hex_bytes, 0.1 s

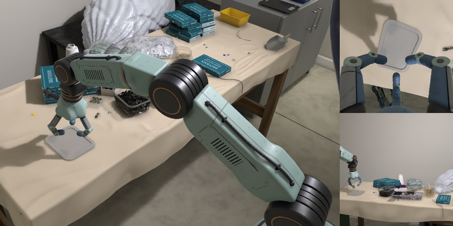R -270 729 812, -14 99 9, 80 6 60, 44, tips 0 -30 133, 26 15 133, -26 15 133. Camera 796, 4 62 79, 100 -7 0

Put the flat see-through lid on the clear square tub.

7CE7518447F17B2752B05800800800800800800800800800
